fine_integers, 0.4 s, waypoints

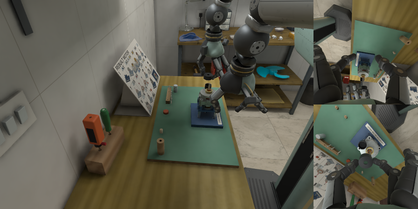R 443 -7 1076, 1 -1 -100, -80 60 -2, 32, tips 0 -26 145, 23 91 138, 0 24 147, -23 96 135. L 382 236 1079, 4 -17 -98, 98 21 0, 46, tips 0 33 145, 23 -102 130, 0 -31 146, -23 -102 130. Base. Camera 489 771 1459, 19 -79 -58, -98 -20 -4
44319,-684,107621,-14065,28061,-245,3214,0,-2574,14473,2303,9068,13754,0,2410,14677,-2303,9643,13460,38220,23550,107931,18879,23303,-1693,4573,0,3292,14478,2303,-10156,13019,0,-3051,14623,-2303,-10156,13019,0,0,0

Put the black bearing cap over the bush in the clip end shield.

43190,111,106465,-14330,28012,-148,1751,0,-2220,14400,2303,9075,13747,0,1869,14562,-2303,9632,13488,38243,23522,107927,18883,23309,-1684,4598,0,3365,14493,2303,-10310,12951,0,-3065,14645,-2303,-10311,12950,-7,2,-1
